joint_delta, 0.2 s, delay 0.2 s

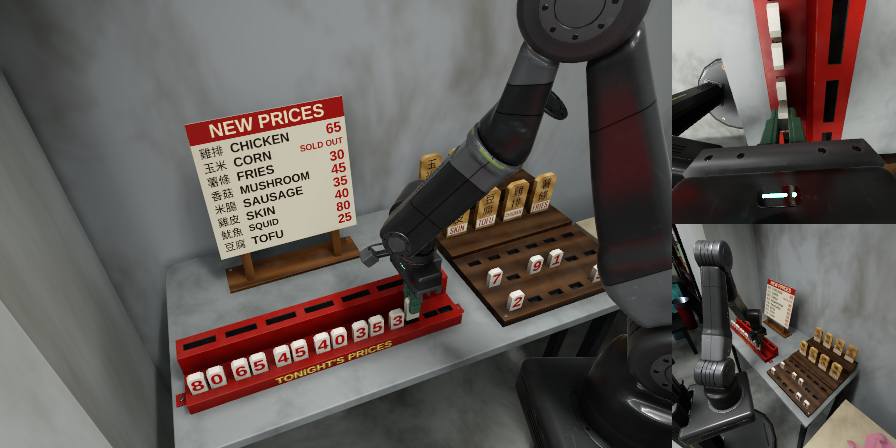R joints -64 36 111 0 34 -47, 280 303 47, 0 0 -100, 93 36 0, 11. Torso joints 490. Base. Camera -294 399 685, 79 5 -61, 3 -100 -5

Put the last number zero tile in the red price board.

R500515502500483500489 B500500500
